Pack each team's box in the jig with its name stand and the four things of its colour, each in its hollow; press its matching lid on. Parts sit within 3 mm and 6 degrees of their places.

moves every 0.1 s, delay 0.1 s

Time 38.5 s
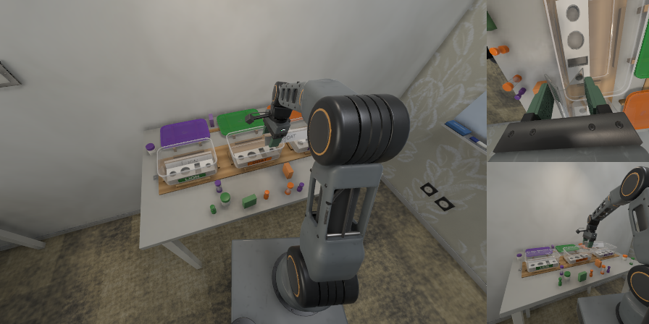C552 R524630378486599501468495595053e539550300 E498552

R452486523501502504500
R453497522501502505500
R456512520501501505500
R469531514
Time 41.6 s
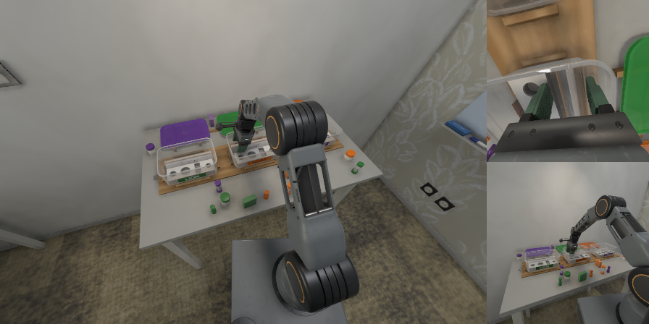C552 R498656391481598501472493596057e527566319 E498552

R503503502499499488500
R503503502499500488500
R503502502499500490500
hold
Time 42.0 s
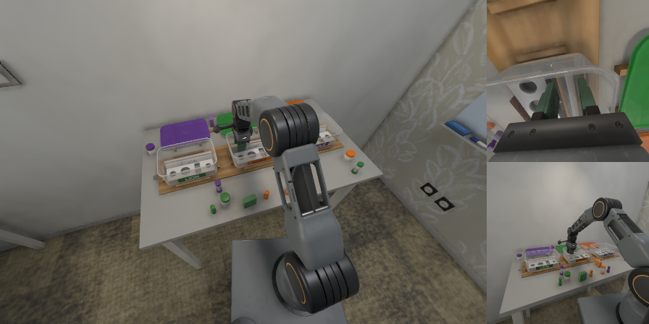C552 R499657391497600500470499595025e524568320 E498552

R501501501500500498500
hold
R500500500500500500493
hold
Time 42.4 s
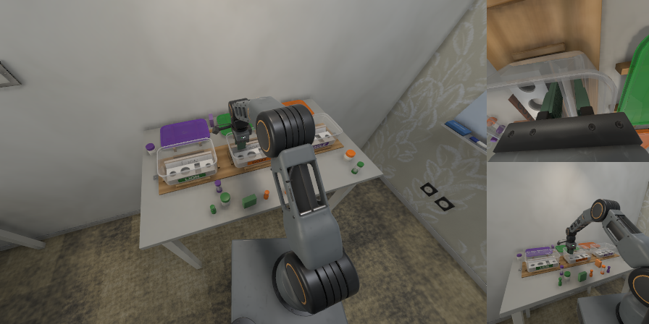C552 R500658392500600500470500595023e524569320 E498552

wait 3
R500500500500500500496
hold
hold
R499501500
R498501500
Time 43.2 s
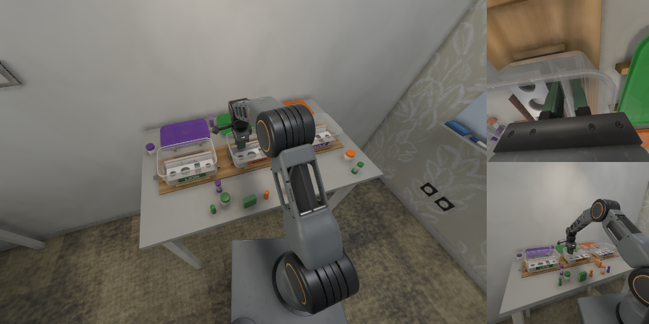C552 R500657392500600500470500595018e523569320 E498552

R498501499
R499501499500500500510
R500501500500500500508
R500501500
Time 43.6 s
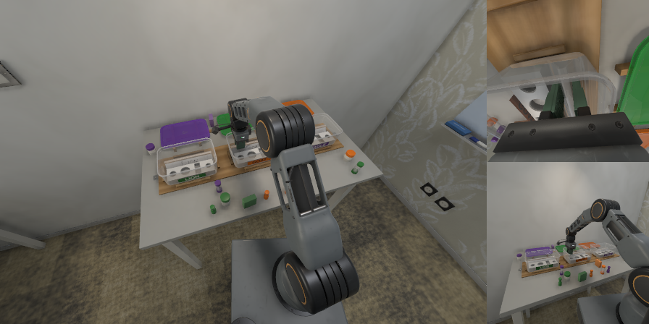C552 R499657392500600500470500595018e523569320 E498552

hold
hold
hold
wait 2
R500485500
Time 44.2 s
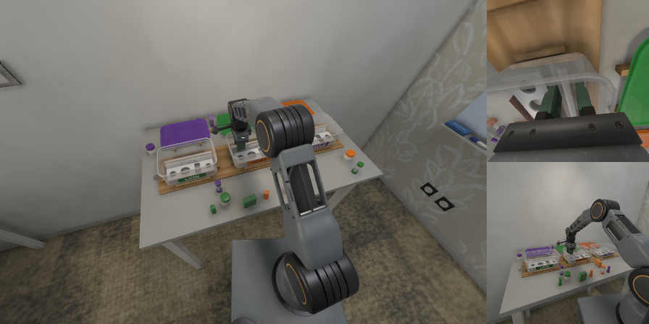C552 R499658392500600500470500595026e523569320 E498552

R500470499500500500510
R501455494
R502453485
R504463470500498500500
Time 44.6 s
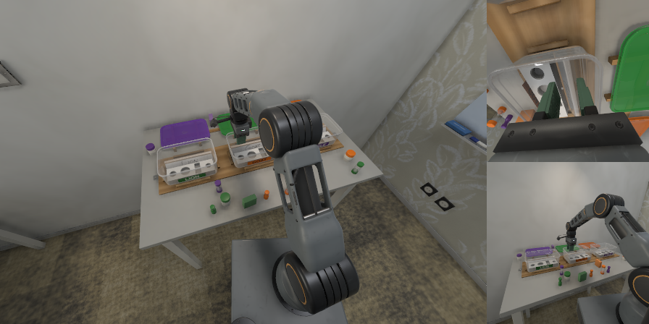C552 R500642389500600500470500595036e525561314 E498552

R506479455
R508496446500497500500
R508507443499497500500
R508513444499497500500
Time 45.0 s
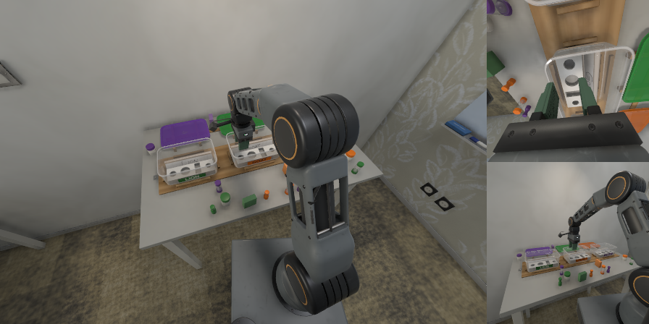C552 R502638369500600500466500594036e530549298 E498552

R508514444499498500500
R508514444500497500500
R508513444500497500500
R508513444499497500500
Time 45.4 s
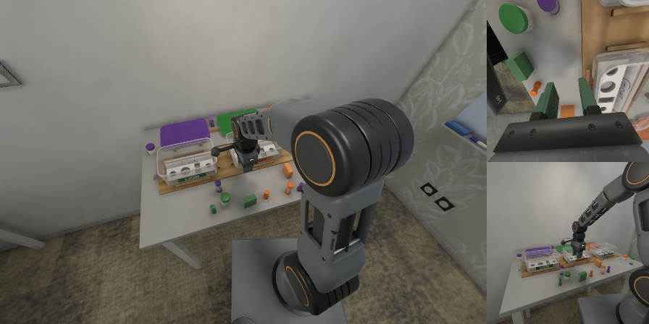C552 R506643345500600501462499593036e534543283 E498552

R508513446499498500500
R507511455499498500500
R505508467
R503504482
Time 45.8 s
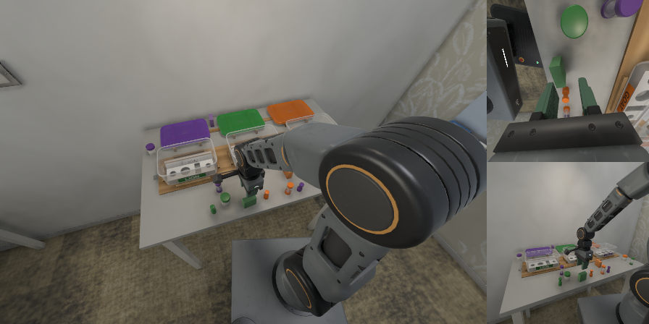C552 R508648326500600500460500592036e538540272 E498552

hold
hold
hold
hold
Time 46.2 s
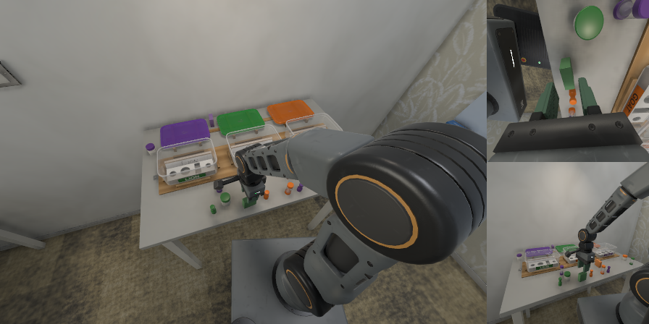C552 R509648325500600499460500592036e539540271 E498552

R500511500500499500500
R500521500
R500524500500499500500
R500519500501499500486
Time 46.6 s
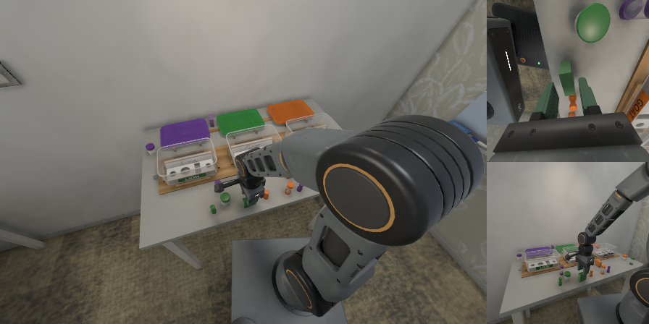C552 R509655325500600499459501591036e536541276 E498552

R500512500
R500507500500500500500
R500503500
hold
